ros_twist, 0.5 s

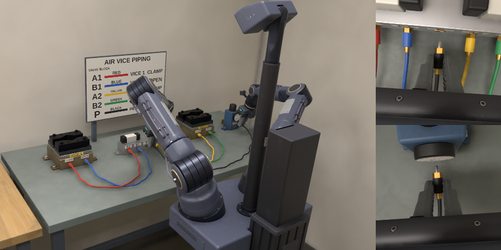R 587 -544 56, 36 0 -93, 0 -100 0, 12. L 592 15 55, 34 0 -94, 0 -100 0, 12. Base. Camera -858 959 861, 73 -57 -38, -59 -80 7

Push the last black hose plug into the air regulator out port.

right_twist: {linear: {x: 0.009, y: -0.001, z: -0.036}, angular: {x: 0.00, y: 0.00, z: 0.00}}
right_gripper: {position: 0.000}
left_twist: {linear: {x: 0.010, y: 0.000, z: -0.036}, angular: {x: 0.00, y: 0.01, z: 0.00}}
left_gripper: {position: 0.000}
cmd_vel: {linear: {x: 0.000, y: 0.000}, angular: {z: 0.000}}
